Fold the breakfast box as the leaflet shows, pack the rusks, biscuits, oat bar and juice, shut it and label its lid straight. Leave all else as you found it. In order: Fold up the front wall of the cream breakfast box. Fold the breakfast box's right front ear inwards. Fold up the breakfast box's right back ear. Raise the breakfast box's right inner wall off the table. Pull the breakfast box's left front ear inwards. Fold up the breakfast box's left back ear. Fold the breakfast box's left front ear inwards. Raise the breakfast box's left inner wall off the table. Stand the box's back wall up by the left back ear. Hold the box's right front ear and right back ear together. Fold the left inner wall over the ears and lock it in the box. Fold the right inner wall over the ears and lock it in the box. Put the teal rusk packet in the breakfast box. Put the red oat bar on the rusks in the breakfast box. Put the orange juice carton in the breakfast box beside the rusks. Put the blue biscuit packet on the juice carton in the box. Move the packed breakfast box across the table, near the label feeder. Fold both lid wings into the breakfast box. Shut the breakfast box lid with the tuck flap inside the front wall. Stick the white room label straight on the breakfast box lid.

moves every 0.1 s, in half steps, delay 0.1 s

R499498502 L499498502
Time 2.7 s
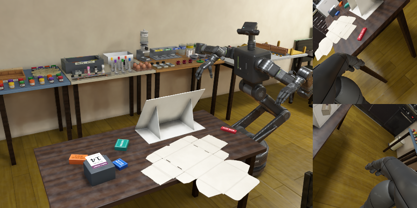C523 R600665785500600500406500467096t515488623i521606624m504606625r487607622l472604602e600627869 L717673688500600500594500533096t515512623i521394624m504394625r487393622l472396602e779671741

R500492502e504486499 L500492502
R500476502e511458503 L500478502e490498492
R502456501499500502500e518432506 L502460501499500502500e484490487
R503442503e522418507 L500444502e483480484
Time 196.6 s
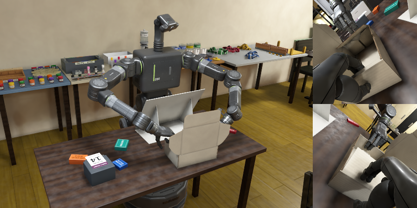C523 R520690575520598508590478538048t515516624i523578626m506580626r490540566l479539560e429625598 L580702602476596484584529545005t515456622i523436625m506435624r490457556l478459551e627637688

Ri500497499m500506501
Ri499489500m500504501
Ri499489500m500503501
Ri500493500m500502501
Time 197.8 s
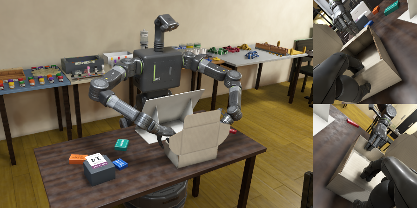C523 R522691576520598508590478538046t515516624i524577626m506578626r490540566l479539560e430625598 L580702602476596484584529545005t515456622i523436625m506435624r490457556l478459551e627637688

R513514503499500504500
R504524499
R497530497498500507500e511498495
R497534497497500511500m500503501
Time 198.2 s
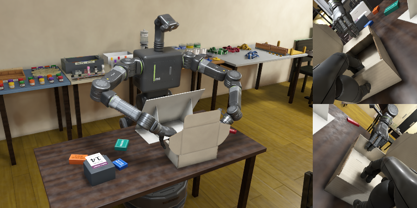C523 R524692577519598507590480538046t515516624i524578626m506576625r490540566l479539560e432626597 L580702602476596484584529545005t515456622i523436625m506435624r490457556l478459551e627637688

R501536498494500516500m500503501
R504538499493500520500m500501500
R501536498491500523500
R490526494489500523500
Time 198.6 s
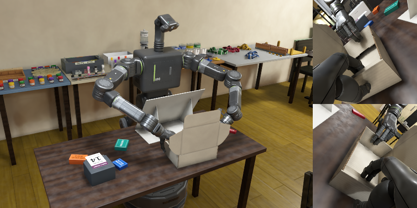C523 R525698577509600503592490539048t515516624i524578626m506579626r490540566l479539560e436624596 L580702602476596484584529545005t515456622i523436625m506435624r490457556l478459551e627637688

R483516492491500521500i500499500m500499500
R483510492
hold
Rm500498500
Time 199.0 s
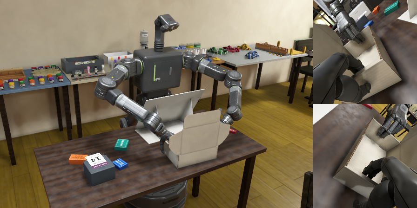C523 R523700576499600499592502539048t515516624i524579626m506579625r490540566l479539560e439621595 L580702602476596484585529545005t515456622i523436625m506435624r490457556l478459551e627637688

Ri499498500
Rt500501500i499499500m500499500
R497508497499500504500t500505500i500499500
R500506498
R501506498t500504500i500499500
R501506498499500504500t500504500
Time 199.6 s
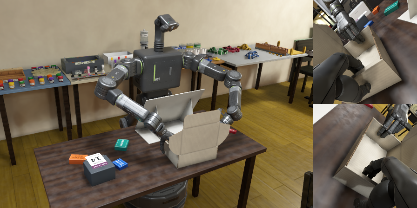C523 R523700576498600498592503539045t515520624i524579626m506580625r490540566l479539560e439621595 L580702602476596484585529545005t515456622i523436625m506435624r490457556l478459551e627637688

R501506498
R502506500499500504500t499503500
Rt499503500
R502504500499500504500t500503500
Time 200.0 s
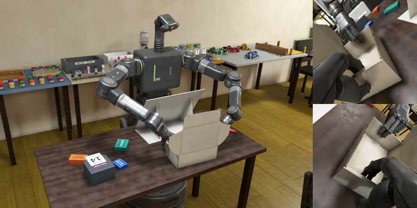C523 R523700576497600498592504539041t515523624i524579626m506579625r490540566l479539560e440621594 L580702602476596484585529545005t515456622i523436625m506435624r490457556l478459551e627637688

R502504500t500503500
R502504500499500504500t500504500
R502504500
R502504500499500504500t500503500
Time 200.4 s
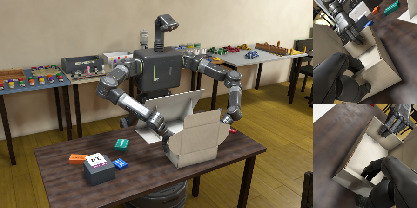C523 R524701576495600497592506539037t515527624i524579625m506579625r490540566l479539560e442620594 L580702602476596484585529545005t515456622i523436625m506435624r490457556l478459551e627637688

R502504501t500503500
R504502501t500503500
R504502501499500502500t500503500
R504502499t500503500
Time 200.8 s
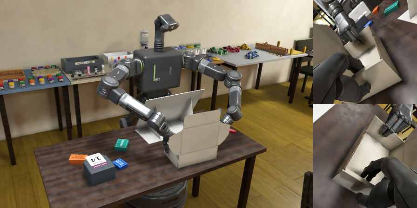C523 R525701577493600497592508539033t515531624i524579625m506579625r490540566l479539560e443620594 L580702601476596484585529545005t515456622i523436625m506435624r490457556l478459551e627637688

R504502501499500502500t500503500m500501500
Rt500503500
R504502501499500504500t500503500
R504502499t500501499i500498500m500499500
